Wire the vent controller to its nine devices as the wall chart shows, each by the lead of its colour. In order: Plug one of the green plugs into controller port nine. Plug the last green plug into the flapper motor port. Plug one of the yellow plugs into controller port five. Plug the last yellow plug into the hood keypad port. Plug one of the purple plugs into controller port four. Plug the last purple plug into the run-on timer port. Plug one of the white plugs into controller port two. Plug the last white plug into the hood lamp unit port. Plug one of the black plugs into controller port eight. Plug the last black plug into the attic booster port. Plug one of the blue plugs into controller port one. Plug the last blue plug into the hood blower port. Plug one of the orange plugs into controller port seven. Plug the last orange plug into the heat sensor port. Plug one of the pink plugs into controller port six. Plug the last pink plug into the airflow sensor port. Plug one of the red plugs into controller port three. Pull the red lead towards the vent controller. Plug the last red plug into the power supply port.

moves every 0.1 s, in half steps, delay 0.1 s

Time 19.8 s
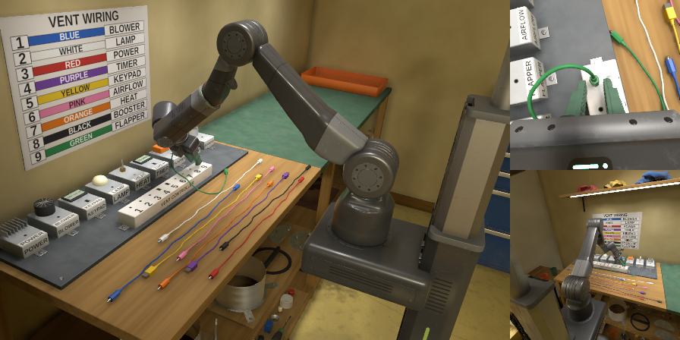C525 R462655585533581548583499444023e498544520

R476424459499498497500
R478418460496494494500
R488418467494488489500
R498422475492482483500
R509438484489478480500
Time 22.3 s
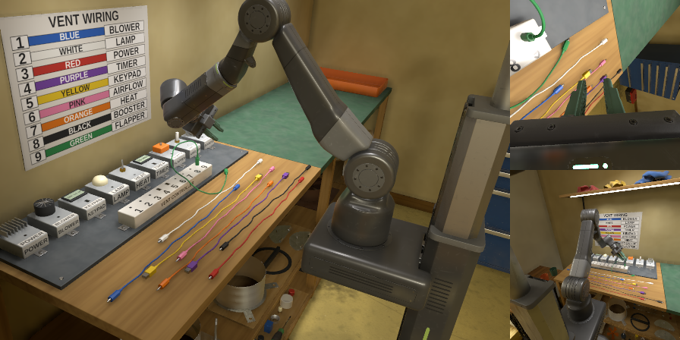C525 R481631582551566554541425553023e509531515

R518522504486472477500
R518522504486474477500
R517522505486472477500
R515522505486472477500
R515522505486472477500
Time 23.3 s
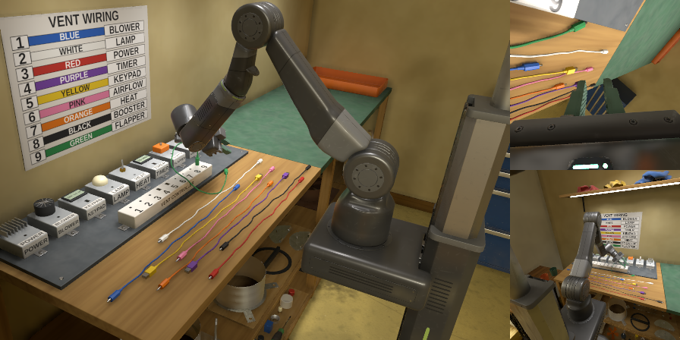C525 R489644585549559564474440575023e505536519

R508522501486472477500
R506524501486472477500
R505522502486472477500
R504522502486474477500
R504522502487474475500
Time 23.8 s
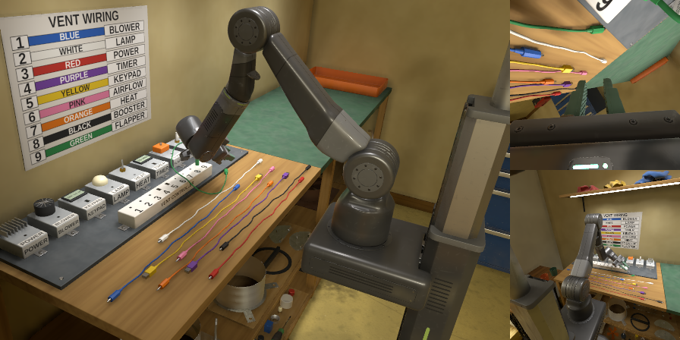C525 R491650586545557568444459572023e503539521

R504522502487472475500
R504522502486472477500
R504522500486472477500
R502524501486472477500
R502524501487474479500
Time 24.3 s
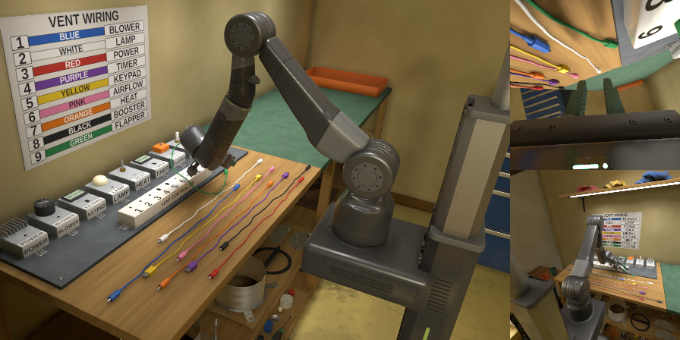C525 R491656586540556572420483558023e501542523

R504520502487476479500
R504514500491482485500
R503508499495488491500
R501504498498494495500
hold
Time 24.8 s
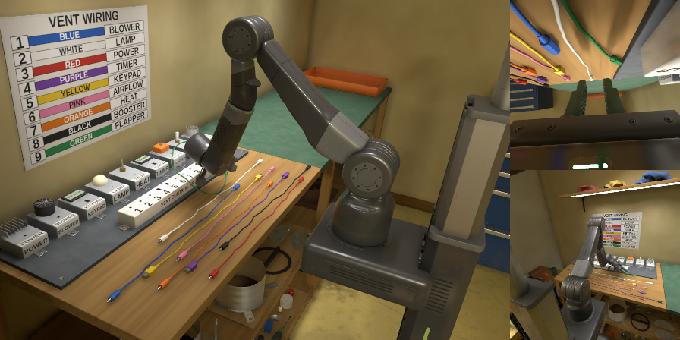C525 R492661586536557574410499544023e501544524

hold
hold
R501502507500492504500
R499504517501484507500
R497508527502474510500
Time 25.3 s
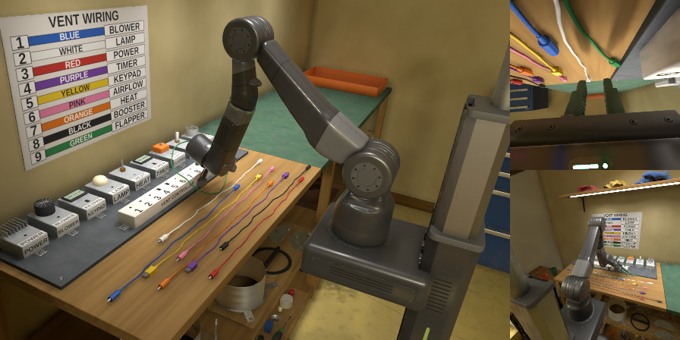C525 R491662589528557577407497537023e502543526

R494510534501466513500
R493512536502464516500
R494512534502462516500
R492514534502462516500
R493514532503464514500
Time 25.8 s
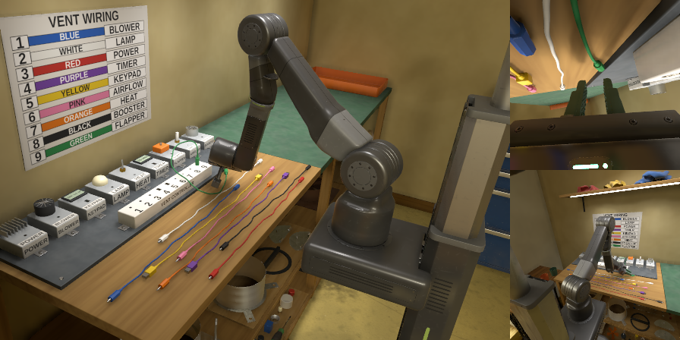C525 R489665598494557582401484505023e513543543

R494516524501470512500
R498518514500480509500
R499516508500490504500
R499512502
R504506500
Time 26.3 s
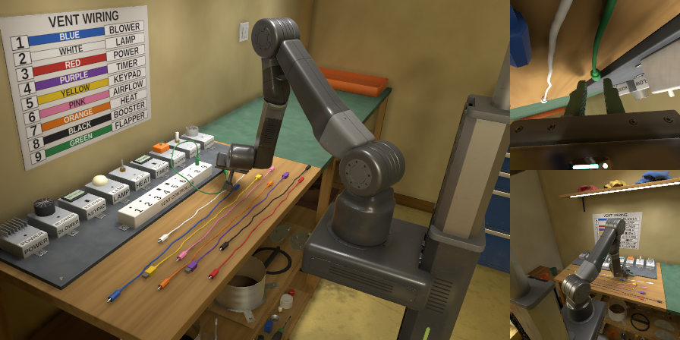C525 R488670601482557580402479492023e518547553

R510502498
R512500499
R511500500501500498500
R502498501502500486500
R495496498503500473500
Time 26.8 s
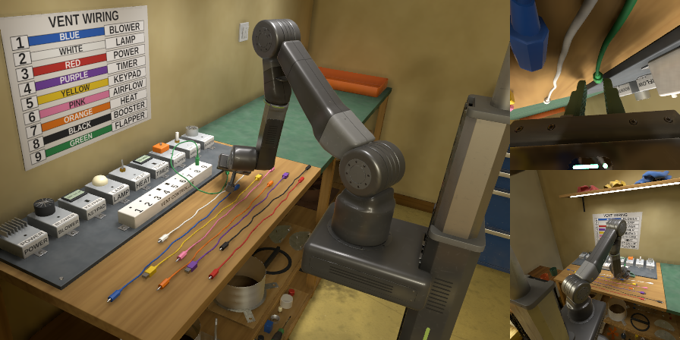C525 R490670602484557581402484492023e518547553

R493500497501500472500
R501506498501500477500
hold
R503500499502500496500
R501498498
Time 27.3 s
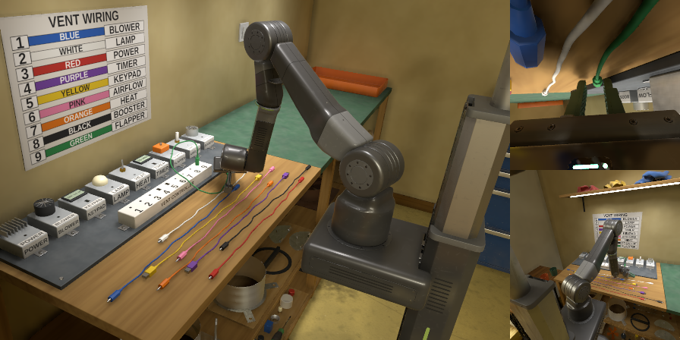C525 R490671601493558581400500492023e514548549

R502498496500500500477
R501498498
R501498498
hold
hold
hold
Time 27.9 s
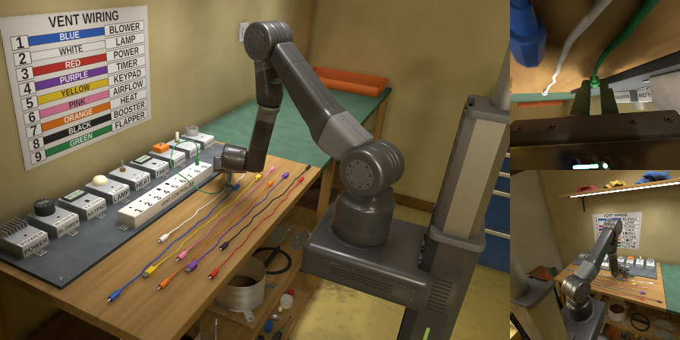C525 R490671601493558581400500492012e514548549

hold
hold
R501490498
R501478498
R498456499498504504500
R494440499495508507500
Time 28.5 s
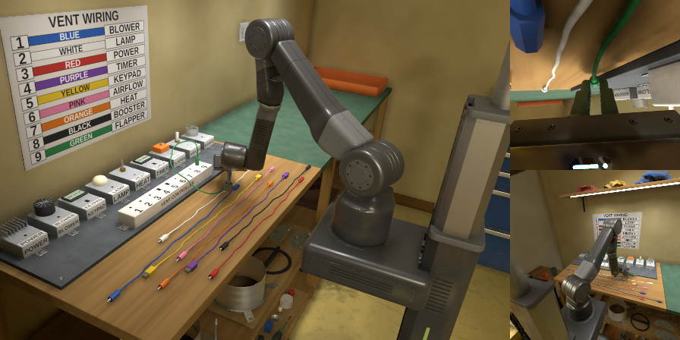C525 R489666601493558581400499493012e515544547

R487432499490512513500
R485432500486516516500
R486438503483520519500
R487446501480522520500
R486452498480522522500
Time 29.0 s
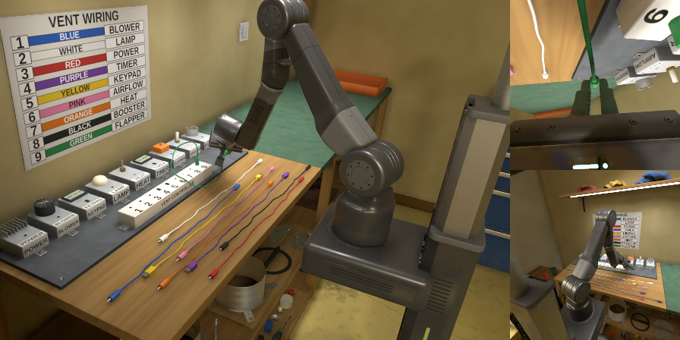C525 R486650602496568573402484509012e523530536

R486458498481524522500
R486462498481524522500
R486462498480524522500
R487460499481524524500
R488460497481524524500
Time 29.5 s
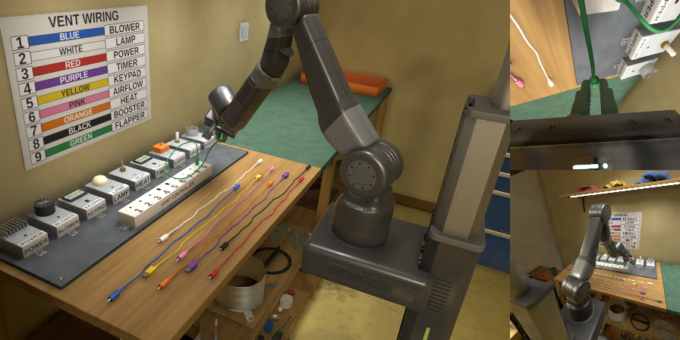C525 R481640602495579561412468534012e527523528

R488460497480524522500
R486462498480524522500
R483464499480526522500
R481466498479524523500
R477470499479524523500
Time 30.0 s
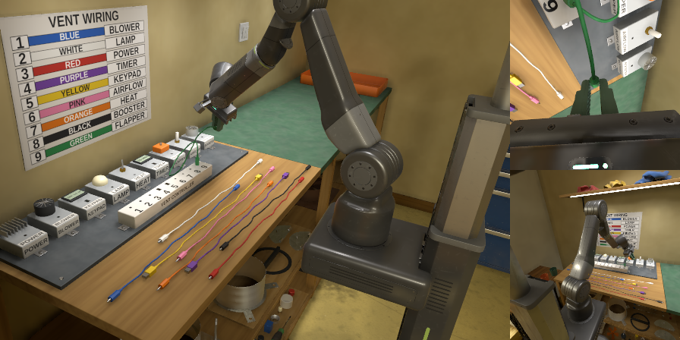C525 R477630602489587547430459559012e530519524

R474474500480524522500
R469478502480524522500
R465482504479524523500
R463484506481524524500
R461486505481524524500
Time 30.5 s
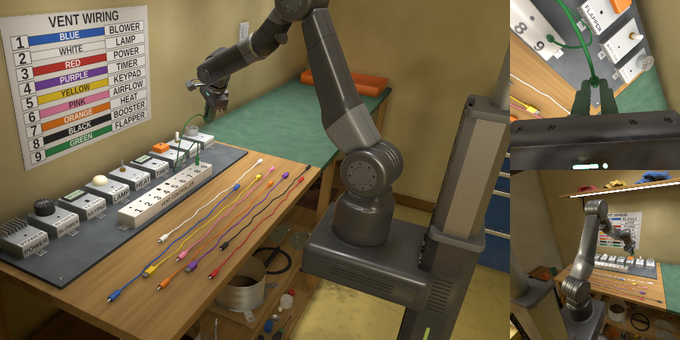C525 R467625604477592533457460581012e530519525

R459488504479522523500
R456488505479522523500
R456490507480524522500
R458488506481524522500
R458494506481522524500
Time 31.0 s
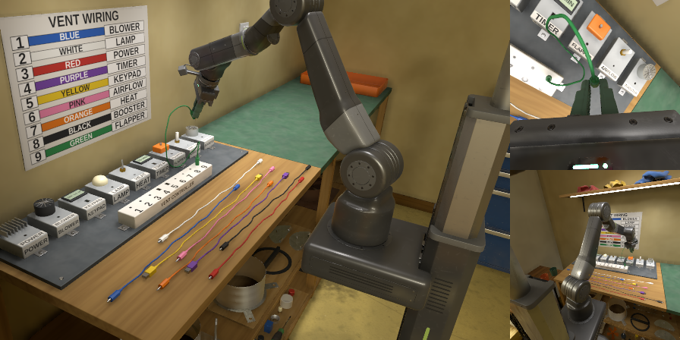C525 R456622605466591523481469593012e528523529

R460500507481522524500
R463514506481522522500
R463526504482520521500
R465540504483520519500
R469550506486518518500
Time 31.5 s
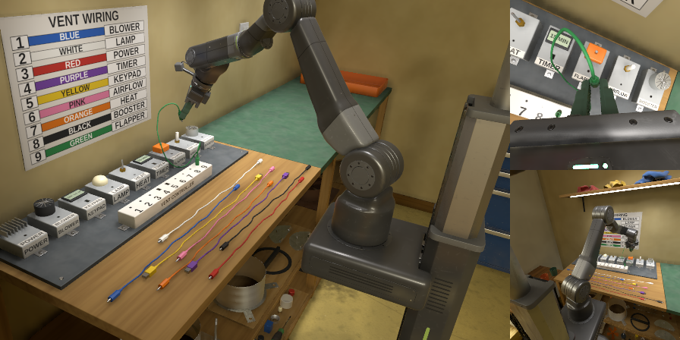C525 R445628607452586517505484599012e523528535

R472562505486518518500
R477570503486516516500
R482570501490512513500
R487564501494508508500
R494556499496504505500
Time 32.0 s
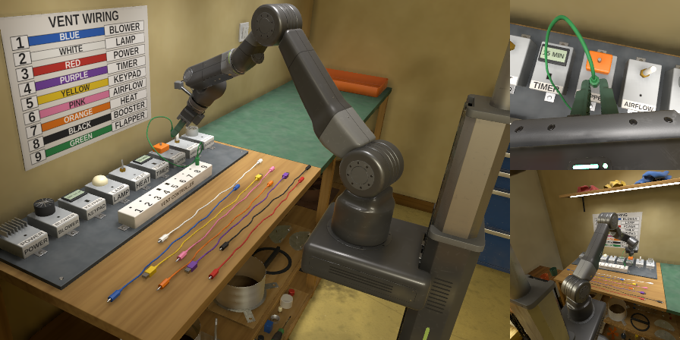C525 R439647609443581515519496598012e517539542

R498548499
R501534498
R502522496
R502510496
hold
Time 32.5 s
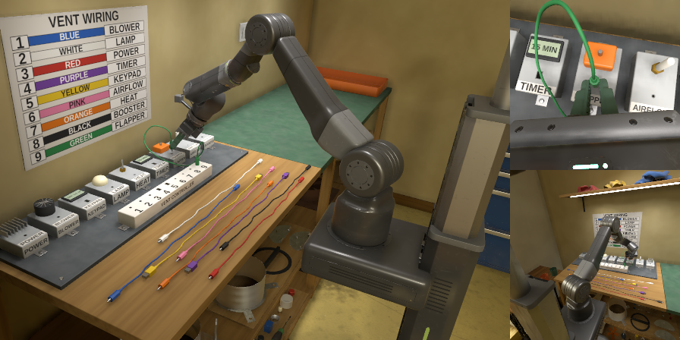C525 R439655609443581514520497598012e514543545

hold
hold
R501502498501500503500
R503508499501500507500
R503510499
R501508498
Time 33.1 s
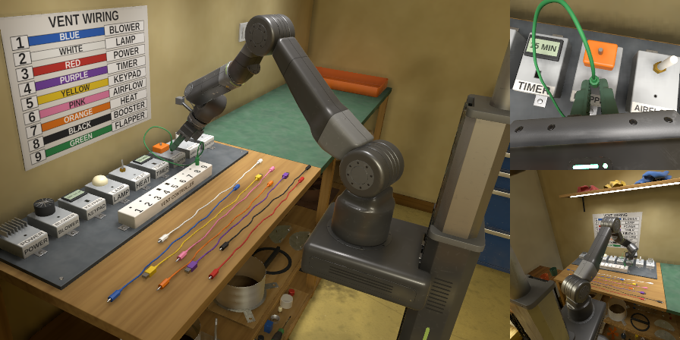C525 R439657609440579514520497598012e515544546

R501510498
R501512498
R503516499
R503518499
R503522497
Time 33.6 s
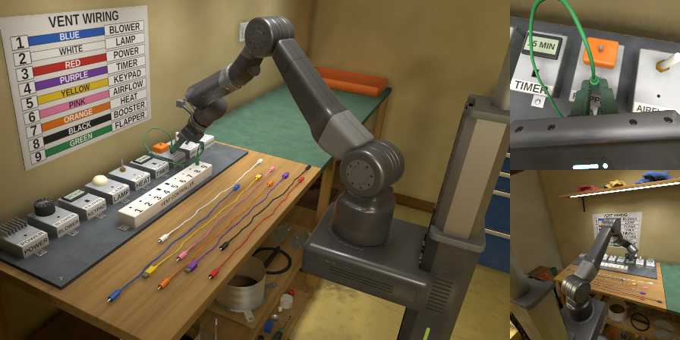C525 R439658609439578515520497598012e514545547

R503526497
hold
hold
R503510497
R503504499
R503500499
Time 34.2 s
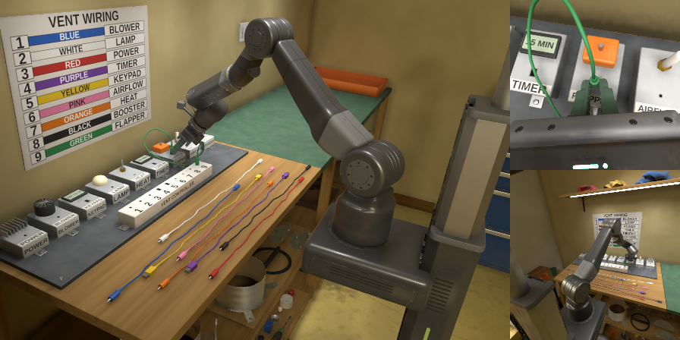C525 R439659609439578515520497598012e514546547

R503496499
hold
R503494499
hold
hold
R503498499
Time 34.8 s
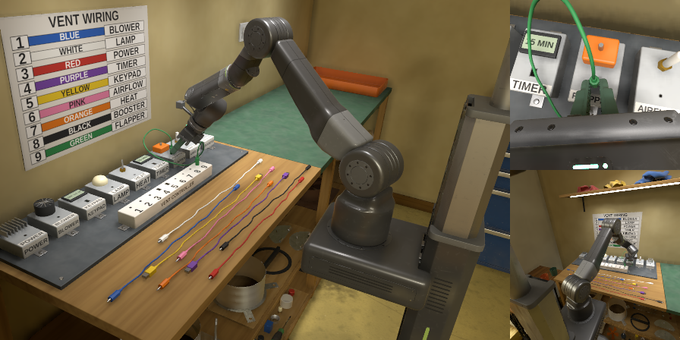C525 R439659609440579514519497598012e514546547

R503500499502500501510
hold
hold
hold
hold
hold
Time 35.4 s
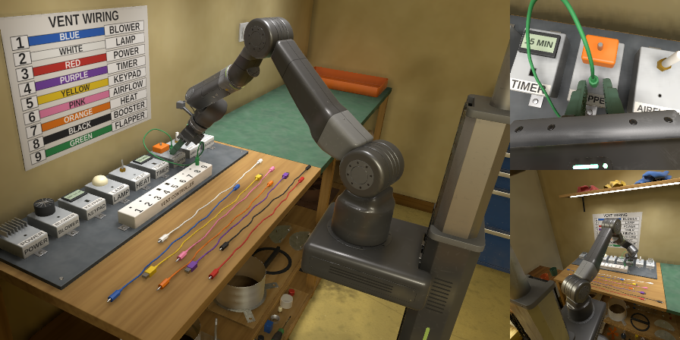C525 R439659609440579515520497598022e514546547

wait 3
R509488495
R518476493
R533456490
R542442488498500499500
R547428488496502498500
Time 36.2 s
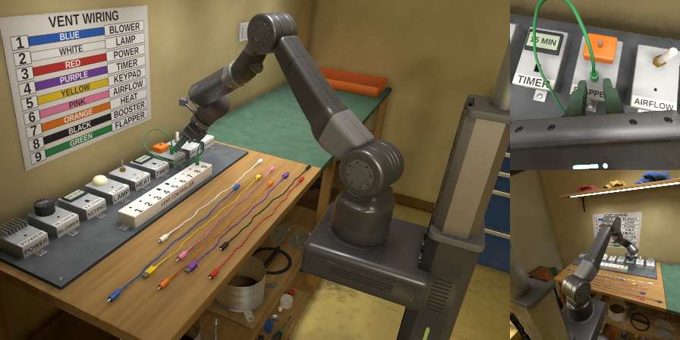C525 R445651607440579514520497598022e519538544

R548422486495506498500
R543418482489510495500
R536418477482514490500
R529430464479518489500
R522446451477520488500
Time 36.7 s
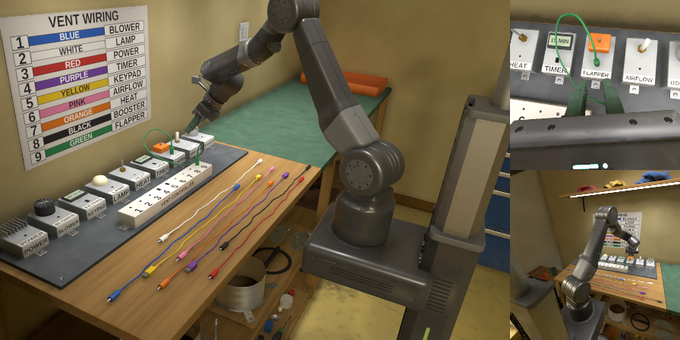C525 R455633603445583511528505596022e530524535

R514466432475522487500
R508482416473522486500
R503492408471522485500
R503498403471524485500
R503500403473524488500
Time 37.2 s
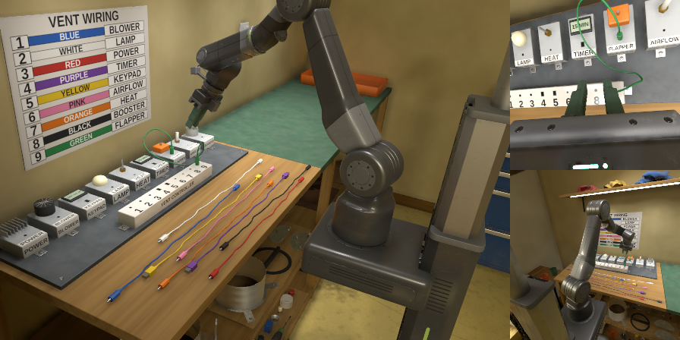C525 R457626583457590500549523584022e532518524

R504500401473522488500
R504498401471522485500
R503500403471522485500
R503502403473524488500
R503502403473524488500
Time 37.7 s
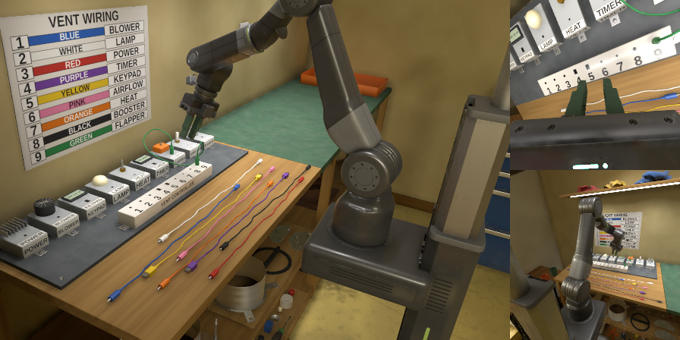C525 R457627557466593485569535564022e532515515

R503506403471522485500
R502510405471522485500
R502514405471522487500
R502516405473522488500
R501522407473524488500
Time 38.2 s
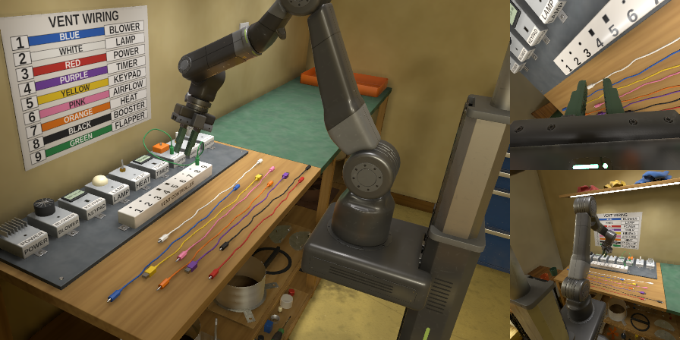C525 R457629532473591468584539538022e530514509

R501526409471524487500
R502526409471522487500
R502528409473522488500
R501526409473524488500
R501526409471524485500
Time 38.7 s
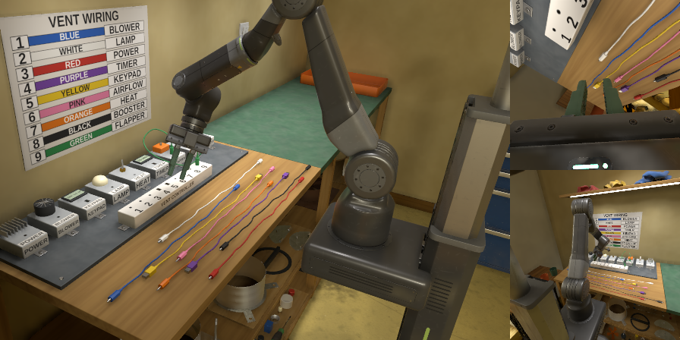C525 R457637507474584452594534509022e525516505

R500528410471522485500
R501530413473522488500
R500534419473524488500
R502538426473524488500
R499544436471522487500
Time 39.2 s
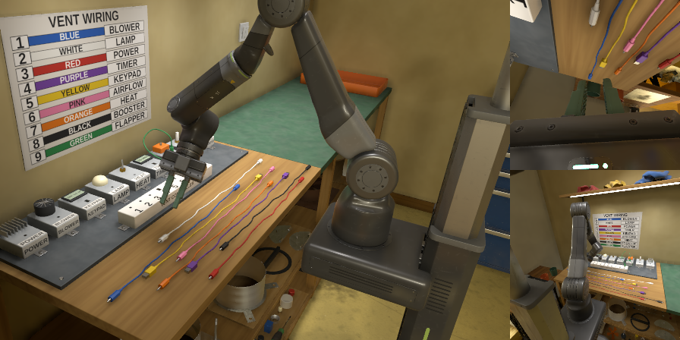C525 R456645484472573438596520481022e516522502

R499548443473522488500
R499552452473522488500
R500550461476522490500
R500538474482516492500
R502524486489510495500
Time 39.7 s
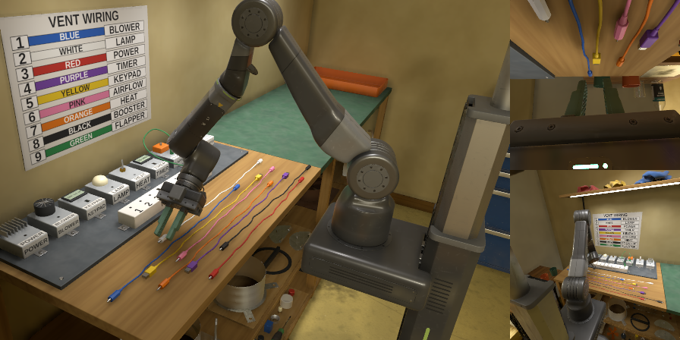C525 R456659471466560428591503459022e503534503

R502512495494504499500
hold
hold
R502498501500500500500
R501500498
R496504489
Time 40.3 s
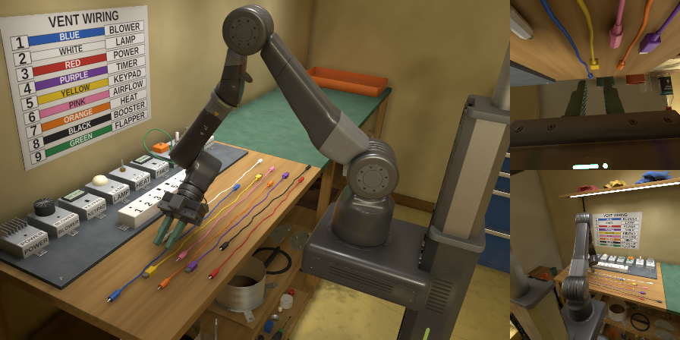C525 R456661469464558427590500456022e501536504

R492512479
R487520466
R482528457
R484530462
R490528474
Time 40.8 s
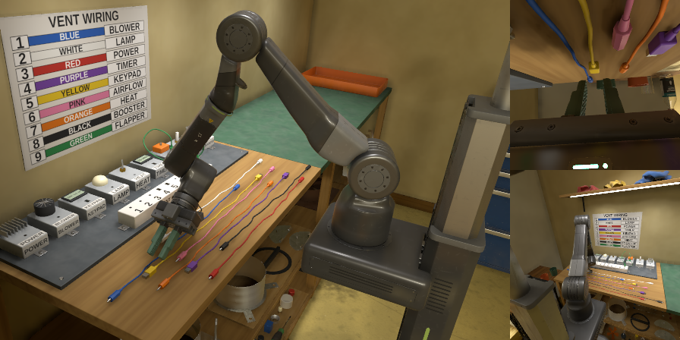C525 R452666461465558427590500456022e495541499

R497522488
R498516495
hold
hold
hold
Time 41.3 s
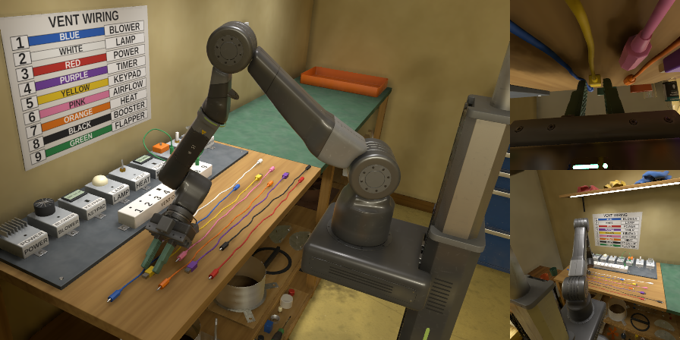C525 R450671459464558427590500456022e493544498

R504500502500502500477
hold
hold
hold
hold
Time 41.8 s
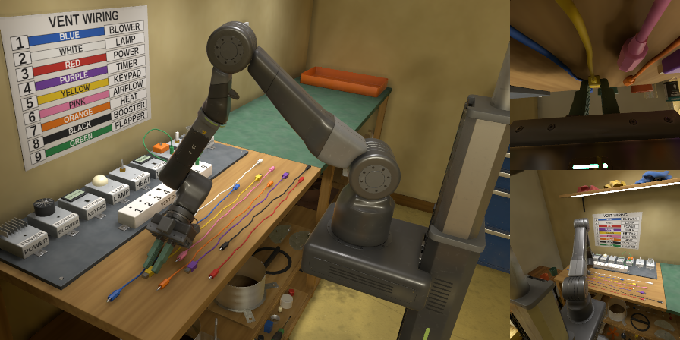C525 R450671459464558427590500455015e493544498

hold
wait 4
R502488501
R503476503
R502456510505500498500
R501440518511500496500
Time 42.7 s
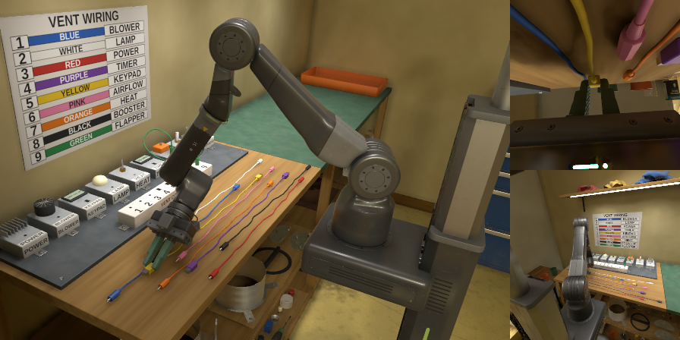C525 R450666460464559428589500455014e496540498

R500432530517498490500
R499434543525500487500
R496440553531500485500
R497448557535500485500
R497456562536500483500
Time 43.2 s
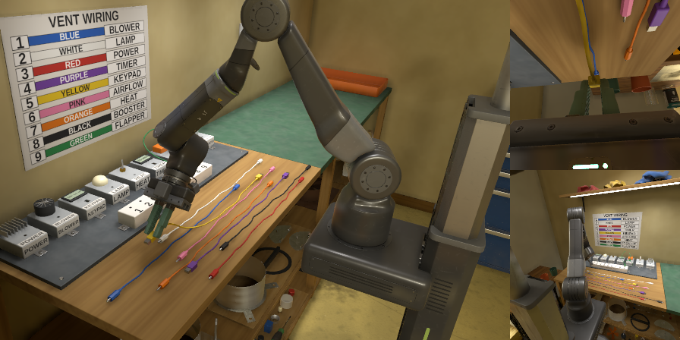C525 R450650471473577443590499456014e512523492

R498462565538500484500
R500468565538500484500
R503472569538502484500
R505476574538502482500
R508482576538500482500
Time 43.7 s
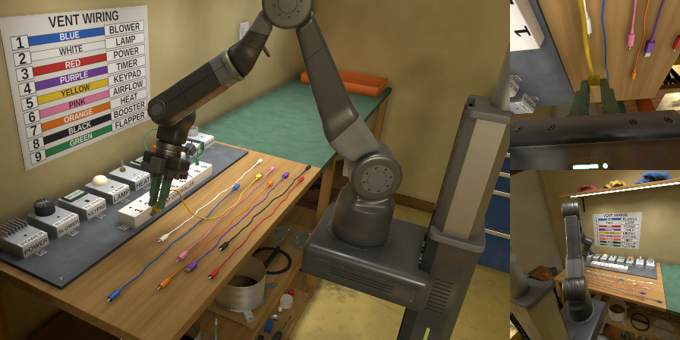C525 R450642489486595472589500455014e520518489

R510486576538500482500
R512488577536500483500
R513490580536500483500
R515490581538500482500
R513490580538500482500
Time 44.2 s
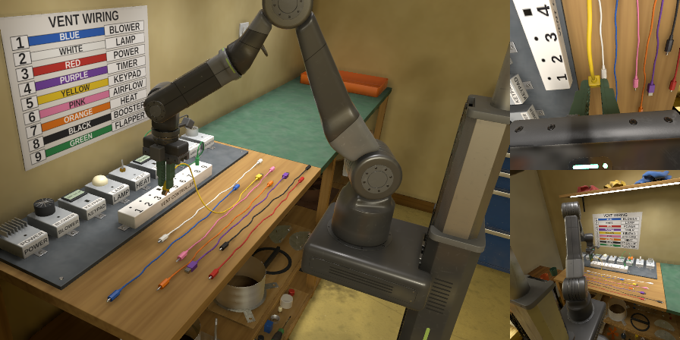C525 R453638510502600504589500455014e519519489

R511492579538500484500
R511500579536500483500
R510510576534500482500
R507522573533500484500
R505530570532498486500
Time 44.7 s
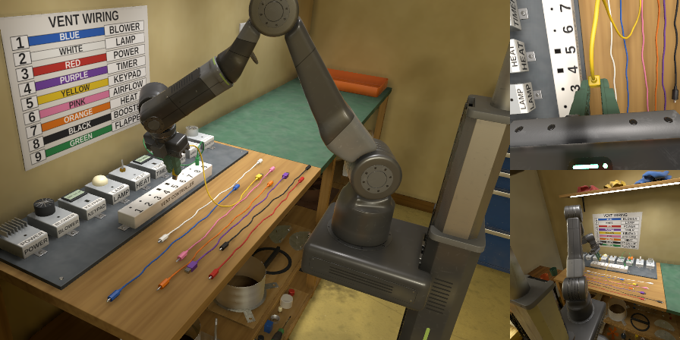C525 R455640530517592534589500455014e511524491

R500540565528498486500
R493546560525500489500
R484544552519500491500
R475534542513500495500
R467522531
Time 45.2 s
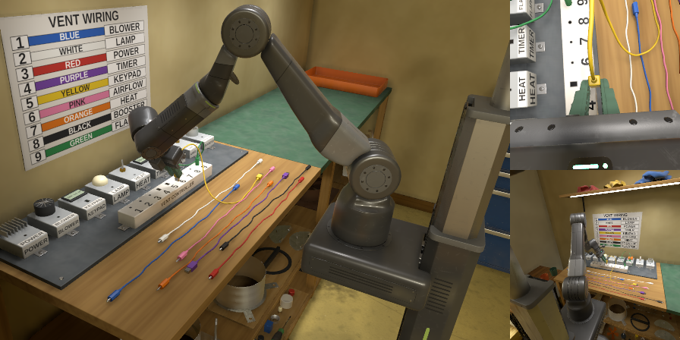C525 R451650545526582552590500455014e498537495

R464512523503500499500
R469506517
R480504511
R491502505
R499498502
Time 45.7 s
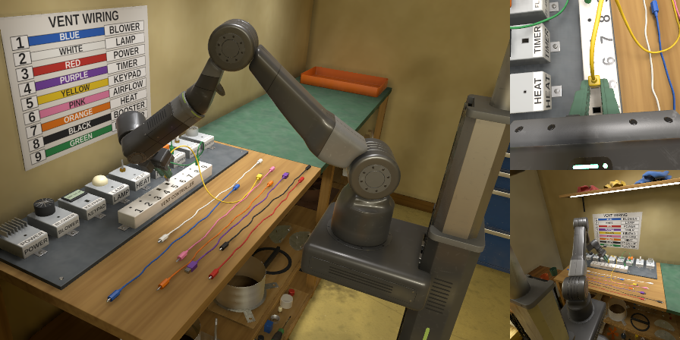C525 R444653549526581553589500455014e493543497

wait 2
R502500501
R502506501
R502514501500498500500
R503514499
R503512499
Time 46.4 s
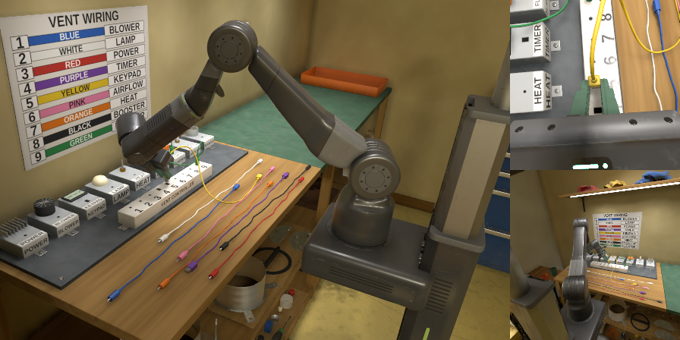C525 R444655549526581553590500456014e492545498

R502512501
R502514501
R502516501
R502520501
R502522501
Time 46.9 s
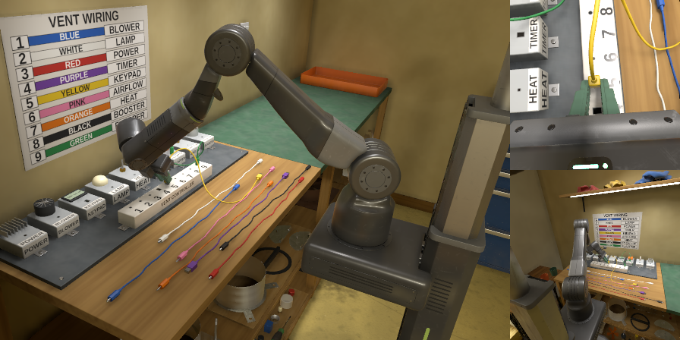C525 R444657549526580554590500456014e491547497

R502526501
R504520502
R504518502
R504512502
R504506502
